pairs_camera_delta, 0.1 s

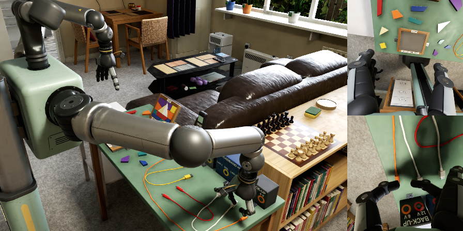R 229 330 1060, -7 82 57, -50 -53 69, 21, tips 0 -20 129, 23 98 133, 0 19 131, -23 98 133. L -311 -161 1429, -1 87 49, 63 38 -68, 126, tips 0 76 145, 23 -74 147, 0 -74 147, -23 -74 147. Base. Camera 857, 0 -87 -49

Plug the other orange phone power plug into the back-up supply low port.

R: position x=+7 y=+7 z=-12 rotation rx=+0.3 ry=+0.2 rz=+0.2 grip=+1 thumb thumb_x=+0 thumb_y=+0 thumb_z=+0 index index_x=+0 index_y=+4 index_z=-4 middle middle_x=+0 middle_y=+0 middle_z=+0 ring ring_x=+0 ring_y=+4 ring_z=-4 | L: position x=+0 y=+0 z=+0 | base forward=+0 left=+0 turn_left=+0.0
